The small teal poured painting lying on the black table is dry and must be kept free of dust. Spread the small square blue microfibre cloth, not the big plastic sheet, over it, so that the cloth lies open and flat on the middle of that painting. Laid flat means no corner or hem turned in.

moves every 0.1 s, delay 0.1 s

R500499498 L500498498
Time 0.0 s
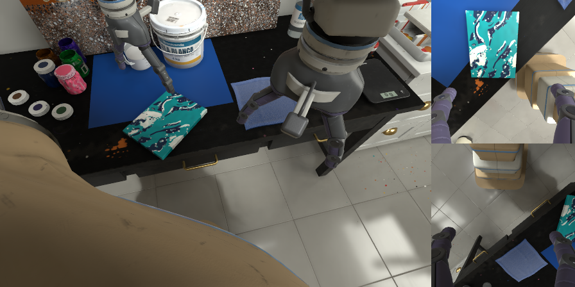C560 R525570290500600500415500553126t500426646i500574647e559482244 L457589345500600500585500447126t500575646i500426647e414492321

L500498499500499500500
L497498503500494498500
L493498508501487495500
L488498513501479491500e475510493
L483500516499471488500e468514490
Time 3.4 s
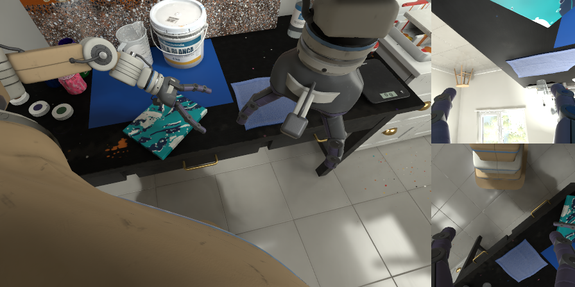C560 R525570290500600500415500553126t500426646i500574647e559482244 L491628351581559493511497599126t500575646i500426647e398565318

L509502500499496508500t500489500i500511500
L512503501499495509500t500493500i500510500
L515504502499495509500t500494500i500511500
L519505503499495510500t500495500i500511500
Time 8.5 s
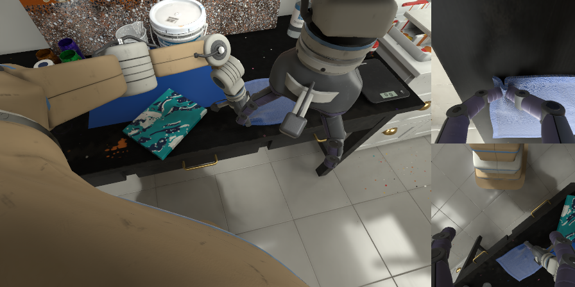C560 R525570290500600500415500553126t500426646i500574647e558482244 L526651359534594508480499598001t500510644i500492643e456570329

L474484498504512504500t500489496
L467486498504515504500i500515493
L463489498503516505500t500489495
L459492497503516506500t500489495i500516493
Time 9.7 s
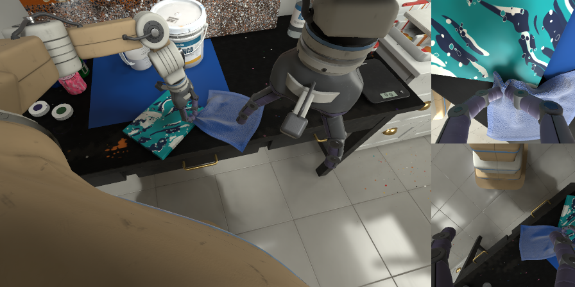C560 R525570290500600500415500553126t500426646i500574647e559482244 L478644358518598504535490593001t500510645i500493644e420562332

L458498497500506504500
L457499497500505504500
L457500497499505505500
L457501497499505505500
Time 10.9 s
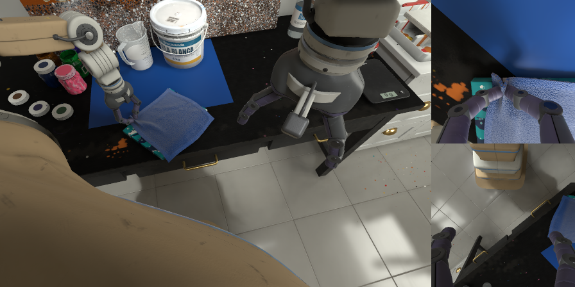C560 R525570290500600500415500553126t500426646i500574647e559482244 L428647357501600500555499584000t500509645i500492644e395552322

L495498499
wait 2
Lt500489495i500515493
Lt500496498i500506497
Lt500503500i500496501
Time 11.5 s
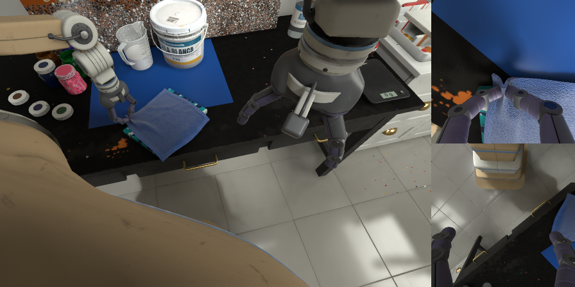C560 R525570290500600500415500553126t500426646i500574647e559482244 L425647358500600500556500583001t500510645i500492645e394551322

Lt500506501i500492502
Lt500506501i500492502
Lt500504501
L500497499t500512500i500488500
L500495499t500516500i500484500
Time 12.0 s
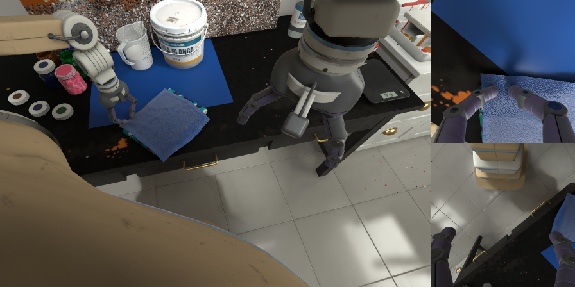C560 R525570290500600500415500553126t500426646i500574647e559482244 L425647358500600500556500583015t500516646i500485646e394551322

L500490498
L501483498t500506500
L501474498
L501466497
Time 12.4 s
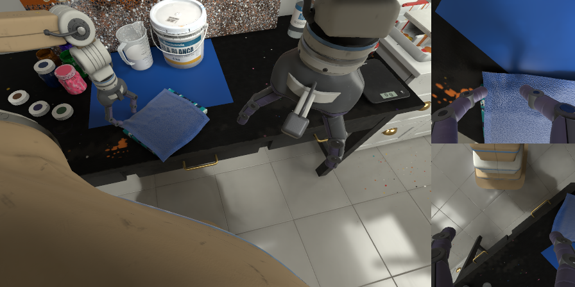C560 R525570290500600500415500553126t500426646i500574647e559482244 L425643358500600500556500583045t500531646i500470646e393549321

L501464496
L501467495
L501469495e498486501
L501471496e498480502
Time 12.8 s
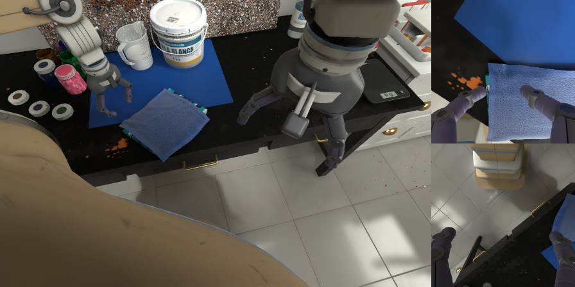C560 R525570290500600500415500553126t500426646i500574647e559482244 L425629357501600501556499583046t500532646i500469646e391544320

L502473496e499480502
Re498501502 L502475495e500481501
Re498503502 L502477495499501500500e500481501
Re499503501 L501479495e500483500
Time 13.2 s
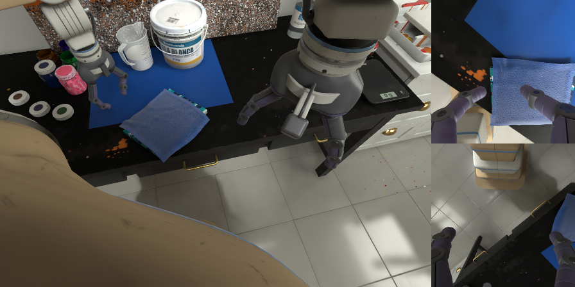C560 R525571290500600500415500553126t500426646i500574647e559482244 L426618355500600500556500583046t500532646i500469646e389536320

L500483496e500487499
L500491497e501493500
hold
L501498499
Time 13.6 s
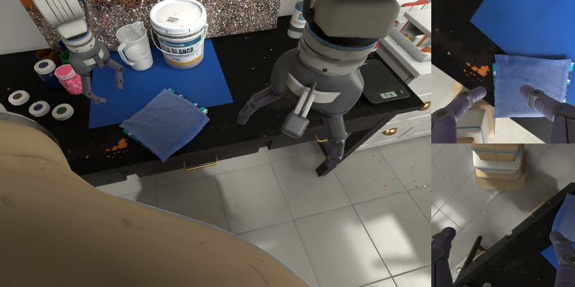C560 R525570290500600500415500553126t500426646i500574647e559482244 L425612354500600500556500583046t500532646i500469646e389530319

hold
hold
hold
hold
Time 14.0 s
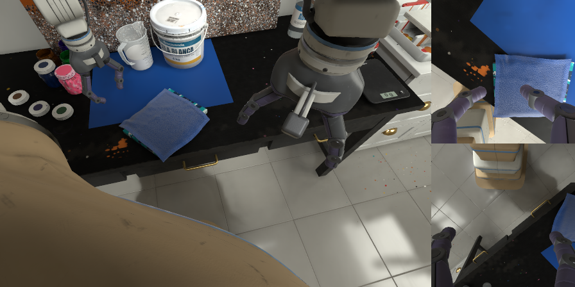C560 R525570290500600500415500553126t500426646i500574647e559482244 L426612354500600500556500583046t500532646i500469646e389530319

hold
hold
hold
hold
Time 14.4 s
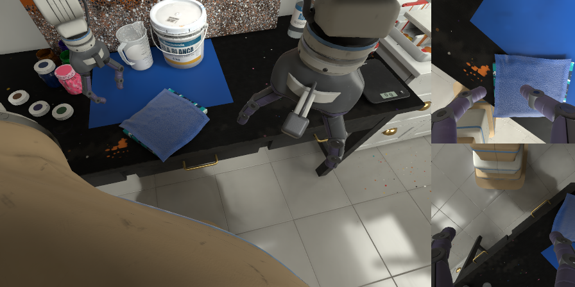C560 R525570290500600500415500553126t500426646i500574647e559482244 L426612354500600500556500583046t500532646i500469646e389530319

done
